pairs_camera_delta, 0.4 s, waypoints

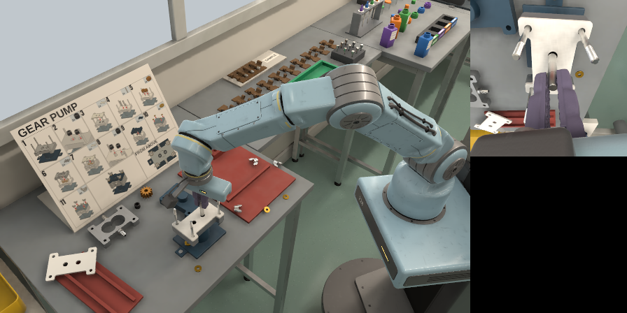R -86 109 997, -1 72 69, 90 31 -31, 8. Base. Camera 884, 0 -73 -68

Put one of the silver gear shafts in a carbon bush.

position x=-1 y=+10 z=+10 grip=-8 | base forward=+0 left=+0 turn_left=+0.0
